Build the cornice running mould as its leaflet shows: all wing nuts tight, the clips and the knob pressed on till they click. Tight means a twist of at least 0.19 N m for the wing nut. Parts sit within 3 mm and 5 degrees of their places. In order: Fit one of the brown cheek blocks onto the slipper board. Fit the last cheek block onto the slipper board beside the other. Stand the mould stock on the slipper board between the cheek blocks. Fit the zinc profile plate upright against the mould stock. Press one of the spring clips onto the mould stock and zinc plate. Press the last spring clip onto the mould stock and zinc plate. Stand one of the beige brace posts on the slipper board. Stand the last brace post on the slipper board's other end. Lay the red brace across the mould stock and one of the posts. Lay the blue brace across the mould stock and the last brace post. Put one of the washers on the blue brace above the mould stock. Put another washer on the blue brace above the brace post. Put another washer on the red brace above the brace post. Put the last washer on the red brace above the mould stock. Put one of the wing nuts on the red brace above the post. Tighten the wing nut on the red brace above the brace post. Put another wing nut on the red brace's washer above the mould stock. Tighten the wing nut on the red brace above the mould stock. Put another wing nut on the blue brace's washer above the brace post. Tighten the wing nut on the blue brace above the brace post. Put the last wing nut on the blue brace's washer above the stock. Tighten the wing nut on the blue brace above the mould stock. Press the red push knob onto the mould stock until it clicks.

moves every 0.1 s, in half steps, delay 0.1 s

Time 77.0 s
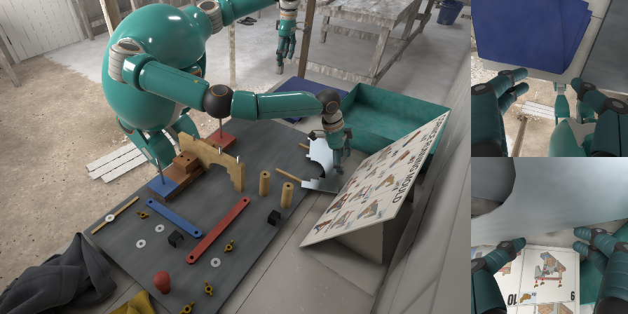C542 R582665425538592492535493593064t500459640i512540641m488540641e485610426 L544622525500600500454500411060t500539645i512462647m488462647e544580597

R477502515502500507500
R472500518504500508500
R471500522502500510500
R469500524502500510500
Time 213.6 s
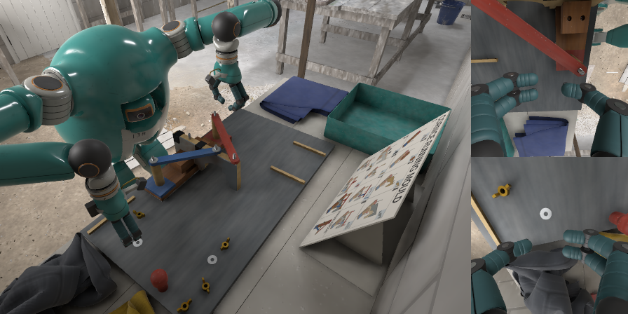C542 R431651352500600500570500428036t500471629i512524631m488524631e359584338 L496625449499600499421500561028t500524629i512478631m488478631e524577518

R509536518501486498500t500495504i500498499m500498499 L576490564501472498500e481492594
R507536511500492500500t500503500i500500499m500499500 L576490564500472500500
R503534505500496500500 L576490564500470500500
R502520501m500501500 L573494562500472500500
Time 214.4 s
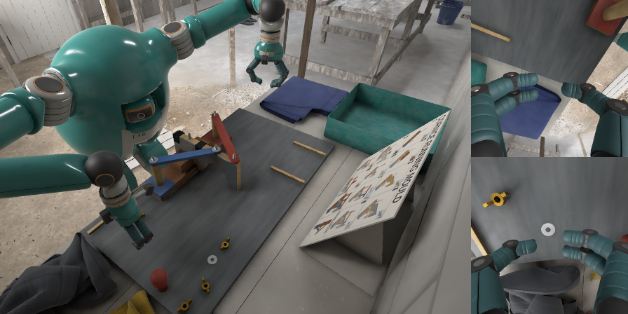C542 R433659354500600500575500433031t500475629i512524630m488524631e362587337 L525622474500600500404500527028t500524629i512478631m488478631e515577547

hold
hold
hold
R497514503
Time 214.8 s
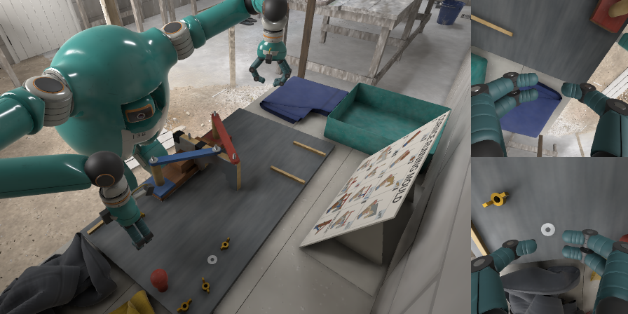C542 R433659354500600500575500433031t500475629i512524630m488524631e362587337 L526622475500600500404500526028t500524629i512478631m488478631e514577547

R498528506
R498534506
R499534502
R499528502
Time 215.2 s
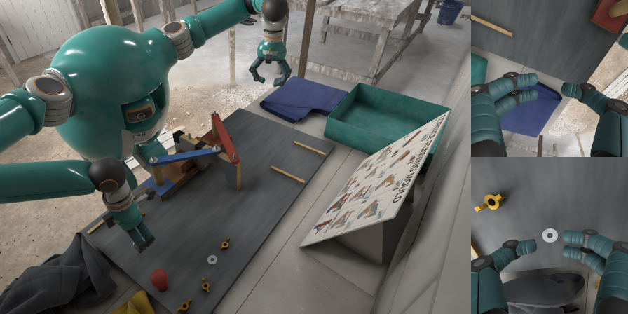C542 R432666355500600500575500433031t500475629i512524630m488524631e363590336 L526622475500600500404500526028t500524629i512478631m488478631e514577547

R500520500
R500514500
R500510500
R500506500
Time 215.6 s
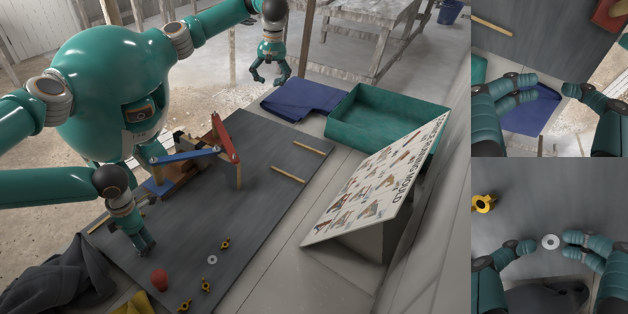C542 R433669355500600500574500433031t500475629i512524630m488524630e363591336 L526622475500600500404500526028t500524629i512478631m488478631e514577547

Ri500500501
Rm500500501
hold
Rt500503501i500496501m500496501
Rt500505500
Ri500495500m500495500
Rt500504500i500495500m500495500
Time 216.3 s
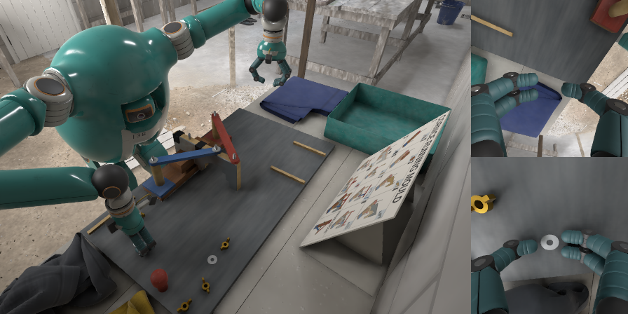C542 R433669355501600500574499433026t500478630i512522631m488522631e363591336 L526622475500600500404500526028t500524629i512478631m488478631e514577547

Ri500495500m500495500
Rt500502500i500495500m500495500
Rt500503500i500495500m500495500
Rt500503500i500495500m500495500
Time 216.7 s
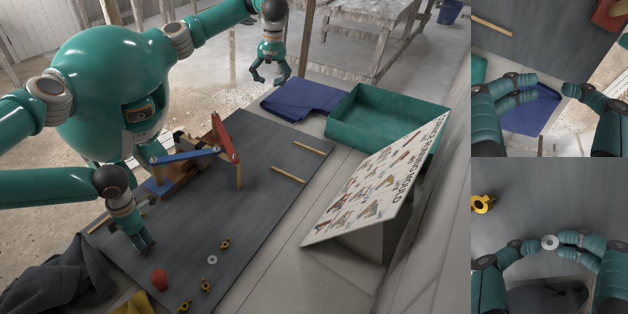C542 R433669355501600500574500433019t500481629i512517630m488517630e363591336 L526622475500600500404500526028t500524629i512478631m488478631e514577547

Rt500504500i500495500m500495500
Rt500504500i500495500m500495500
Rt500501499i500499499m500499499
Rt500502498i500498498m500498498
hold
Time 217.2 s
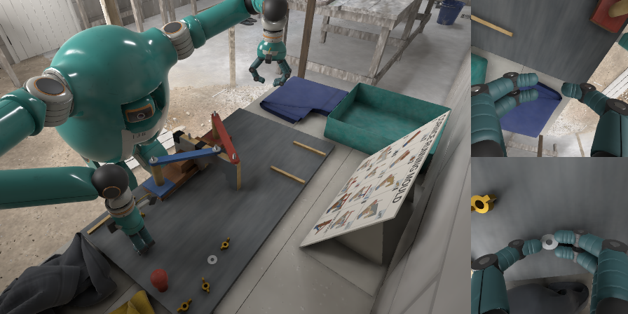C542 R433669355500600500575500433015t500482630i512514631m488514631e363591336 L526622475500600500404500526028t500524629i512478631m488478631e514577547

Rt500504498i500496499m500497499
Rt500504499
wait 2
R499496502
R499490502
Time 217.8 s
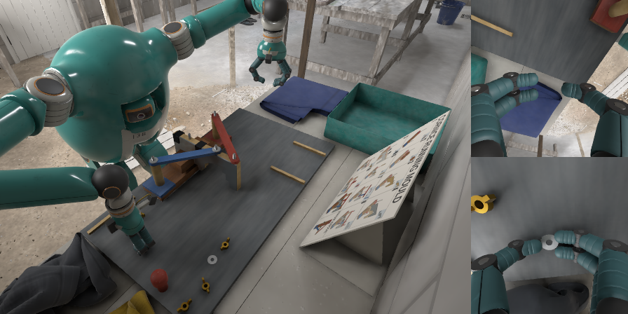C542 R433669355500600500574500433015t500482629i512514631m488514631e363591336 L526622475500600500404500526028t500524629i512478631m488478631e514577547

R500482500
R502478501
R504468508499498502500
R510458519500494500500
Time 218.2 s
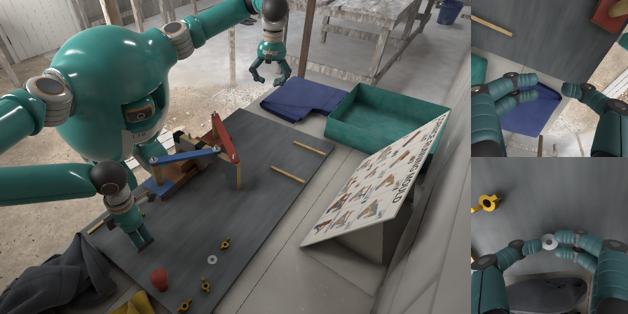C542 R433665356500600500575500433015t500482630i512514631m488514631e363590336 L526622475500600500404500526028t500524629i512478631m488478631e514577547

R522450539500488500500
R529444561500484500500e547488497
R534440571500482500500
R536438572502482501500
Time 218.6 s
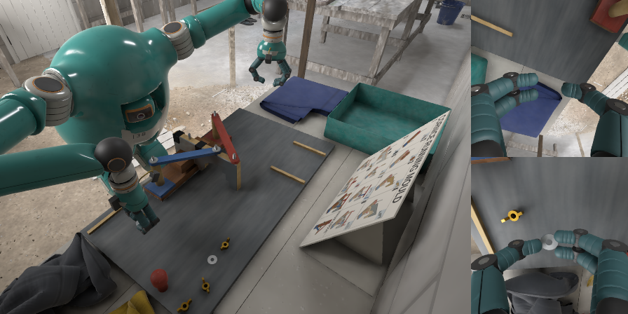C542 R438654366501600500581499441015t500482630i512514631m488514631e372587335 L526622475500600500404500526028t500524629i512478631m488478631e514577547

R536436575502480501500
R536436575500480500500
R538438576500480500500
R538442576500480500500e588474522
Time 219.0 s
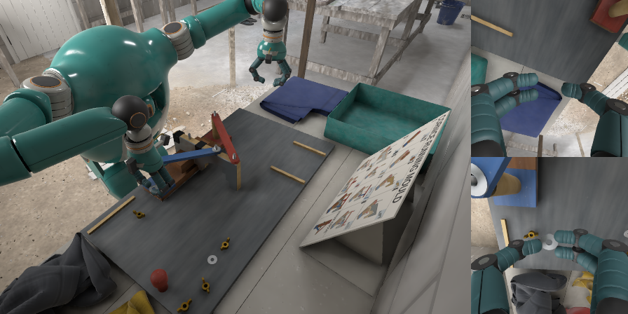C542 R445640382500600500589500454015t500482630i512514631m488514631e389585337 L526622475500600500404500526028t500524629i512478631m488478631e514577547

R540452580500480500500e593474529
R540464586502478501500e595478536
R543480591502476501500
R545492593500476500500
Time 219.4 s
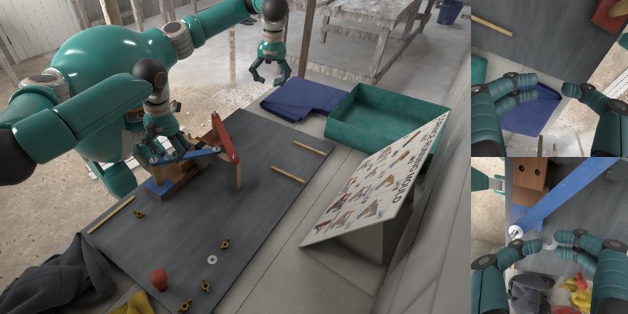C542 R454630400500600500595500469015t500482630i512514631m488514631e411580344 L526622475500600500404500526028t500524629i512478631m488478631e514577547

R545498593501476498500
R544500594501476498500
R544500594501476498500
R545500593501476498500e573494572
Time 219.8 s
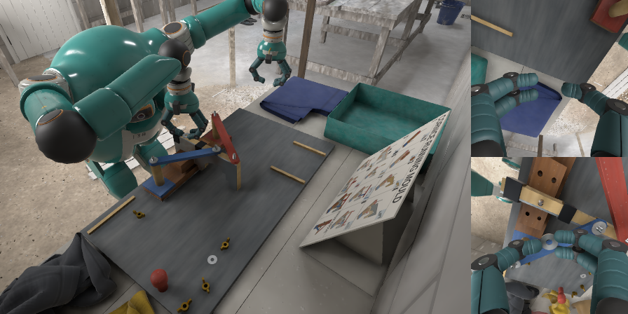C542 R464630421500600500599500487015t500482630i512514631m488514631e431580358 L526622475500600500404500526028t500524629i512478631m488478631e514577547

R545500593501474498500e566492577
R545502593500474500500e563494584
R542502590500478500500
R538502582501480498500
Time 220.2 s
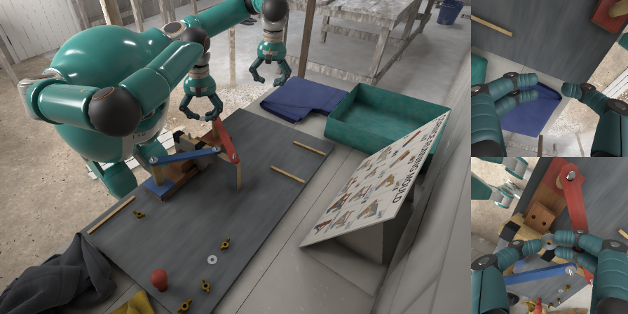C542 R474630441499600499600501506015t500482630i512514631m488514631e445579377 L526622475500600500404500526028t500524629i512478631m488478631e514577547

R528512557501484498500
R515520531501490498500
R507514514
hold
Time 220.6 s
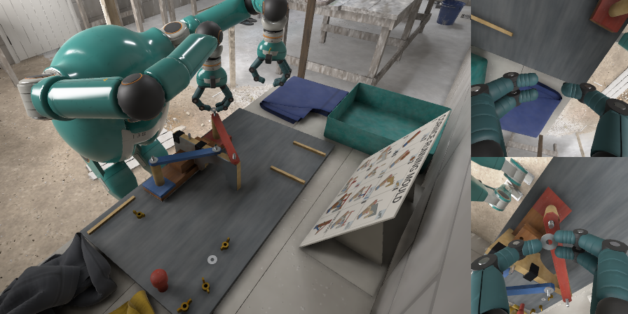C542 R479633452500600500599501516015t500482630i512514631m488514631e450581385 L526622475500600500404500526028t500524629i512478631m488478631e514577547

R500500500
hold
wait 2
R499506510
R497510519
